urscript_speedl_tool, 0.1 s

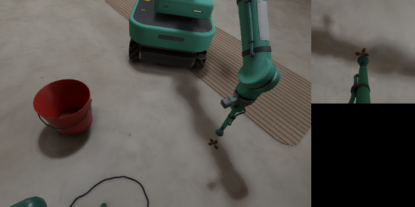R 334 594 333, 2 100 -8, -62 8 78, 40. Camera 685, 8 78 62, 99 -10 0

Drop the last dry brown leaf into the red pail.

speedl(in_tool([-0.013, -0.007, 0.040, -0.01, -0.01, -0.04]), a=5)
rq_move(0)
